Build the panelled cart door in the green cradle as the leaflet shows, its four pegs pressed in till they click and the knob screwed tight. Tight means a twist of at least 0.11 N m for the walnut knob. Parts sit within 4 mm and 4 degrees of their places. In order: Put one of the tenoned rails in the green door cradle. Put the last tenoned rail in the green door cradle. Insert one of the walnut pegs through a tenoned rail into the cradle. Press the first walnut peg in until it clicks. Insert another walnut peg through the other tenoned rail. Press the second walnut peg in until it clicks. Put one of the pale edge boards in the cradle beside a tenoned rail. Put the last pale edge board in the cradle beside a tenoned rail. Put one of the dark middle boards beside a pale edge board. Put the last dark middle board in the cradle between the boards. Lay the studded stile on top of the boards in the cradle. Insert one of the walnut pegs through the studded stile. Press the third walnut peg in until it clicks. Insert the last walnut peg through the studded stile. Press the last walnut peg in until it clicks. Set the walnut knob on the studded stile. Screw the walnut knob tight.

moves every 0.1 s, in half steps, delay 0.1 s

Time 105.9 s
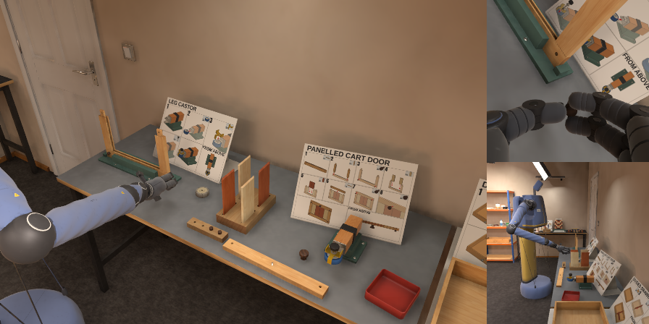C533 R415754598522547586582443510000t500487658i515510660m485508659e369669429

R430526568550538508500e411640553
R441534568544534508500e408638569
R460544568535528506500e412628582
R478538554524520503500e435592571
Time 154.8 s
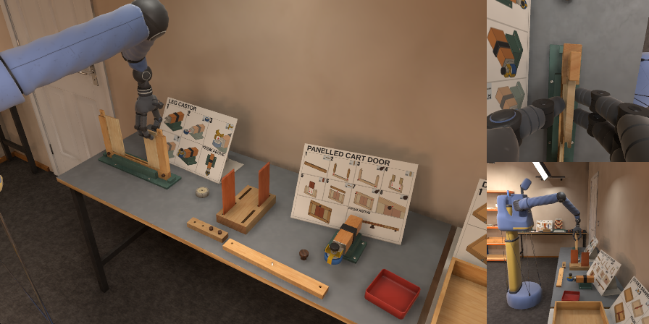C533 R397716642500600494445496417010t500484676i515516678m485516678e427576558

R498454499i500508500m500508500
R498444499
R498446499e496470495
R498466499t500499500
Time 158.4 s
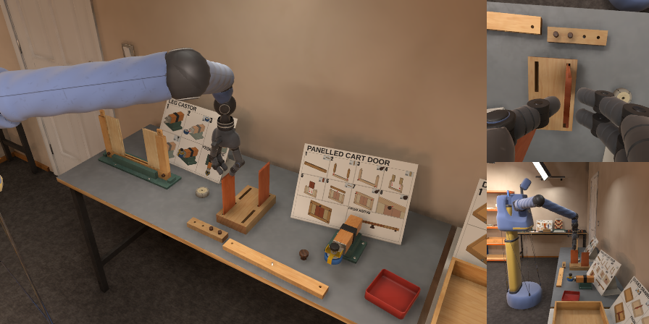C533 R482719572500600500416500555018t500479676i515520678m485521678e463586475

R496542501
R496522499499498498500
Rt500499500
R498496499
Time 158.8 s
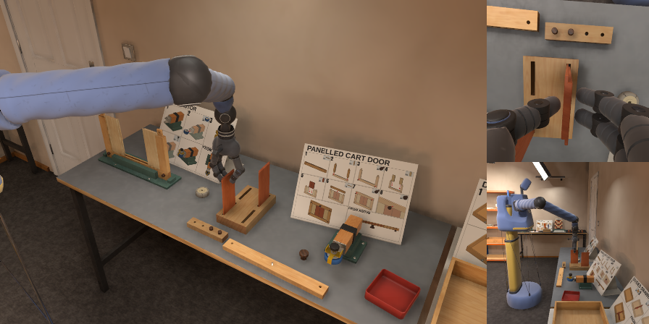C533 R482726573500600499416500554019t500479676i515520678m485521678e463591478

hold
Rt500504500i500496500m500497500
Ri500495500m500496500
Rt500504500i500495500m500496500
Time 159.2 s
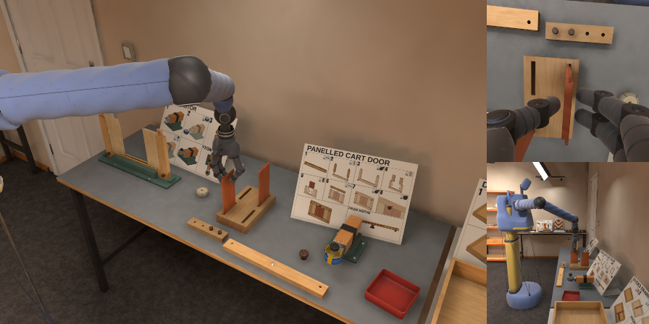C533 R482726573500600500416501554015t500481676i515518678m485519678e463591478

R496496501t500504500i500495500m500496500
Rt500504500i500495500m500496500
Rt500504500i500495500m500496500
Rt500499500i500499500m500496500
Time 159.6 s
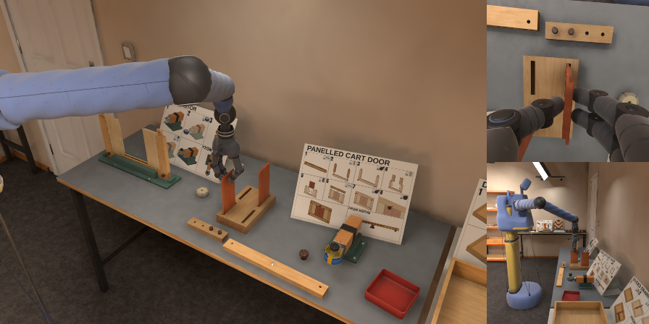C533 R482726573500600500416501554007t500484677i515514678m485515678e463591478

Rt500499500m500496500
Rt500501499i500498499m500501500
Rt500511496i500492497m500495498
Rt500519492i500486494m500489495
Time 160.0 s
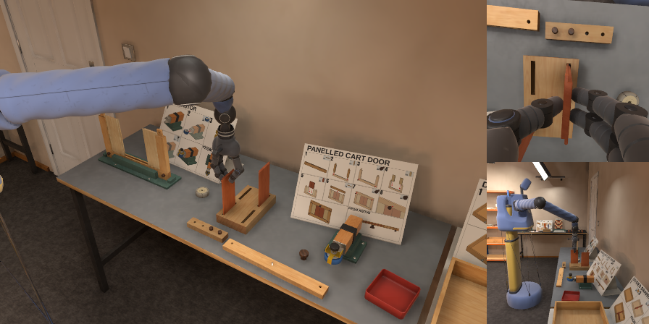C533 R482726573500600500416501554007t500483677i515513678m485513678e463591478

Rt500524489i500481492m500483493
Rt500522489m500483492
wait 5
R498494501
hold
hold
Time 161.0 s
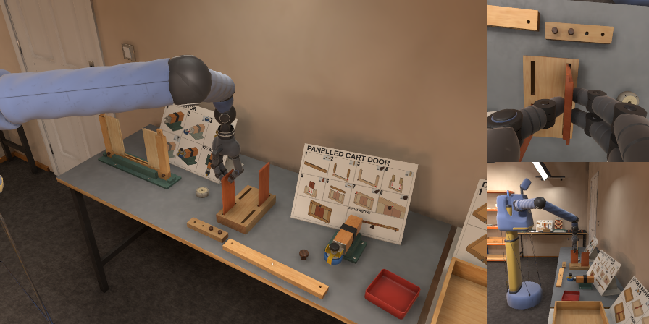C533 R482726573500600500416500554003t500487676i515512678m485512677e463591478

hold
R498468499
R494440500
R478426502500494500500
